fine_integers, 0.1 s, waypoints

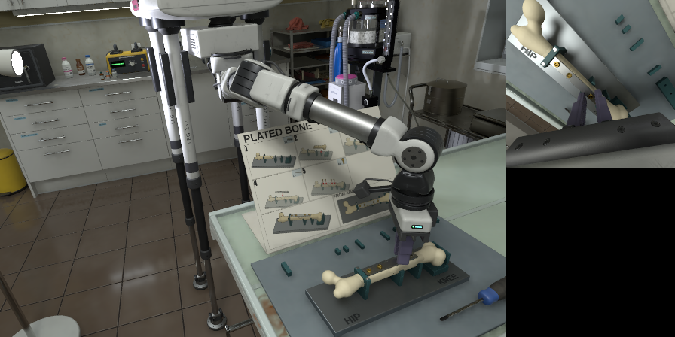R 906 56 88, 0 0 -100, -82 57 0, 17. Base. Camera 1257 -397 552, -82 35 -45, 43 90 -7
90596,5633,8792,14481,-27865,25,1700,0,0,0

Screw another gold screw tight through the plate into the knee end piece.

90601,5650,8884,14554,-27809,24,1302,21,49,3
